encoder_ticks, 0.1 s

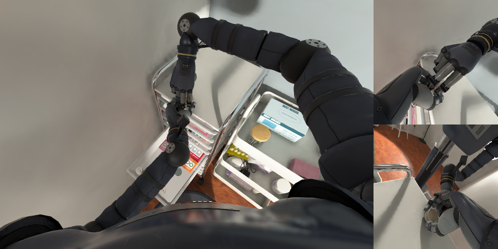R joints 78 18 -86 70 114 -99 -109, 484 -58 943, 0 1 -100, -95 30 0, 39, tips 19 19 125, 23 72 125, 6 73 125, -10 40 61, -21 40 55. L joints 1 5 -51 111 125 56 -43, 480 -58 925, 68 -66 -31, -70 -72 0, 17, tips 17 -27 124, 14 -73 125, 6 -45 63, -10 -43 56, -22 -42 51. Torso joints 729. Camera 115 -8 1422, 48 -6 -88, -12 -99 0
2931,2253,1072,2848,3342,923,810,39,19,19,125,23,72,125,6,73,125,-10,40,61,-21,40,55,2055,2106,1464,3306,3472,2680,1554,17,17,-27,124,14,-73,125,6,-45,63,-10,-43,56,-22,-42,51,729

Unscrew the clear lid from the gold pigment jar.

2931,2251,1072,2847,3341,921,810,40,18,19,125,24,73,125,6,75,125,-10,40,61,-20,40,55,2056,2108,1465,3308,3476,2679,1553,2,19,-64,107,21,-31,106,6,-44,63,-11,-42,56,-22,-42,51,729
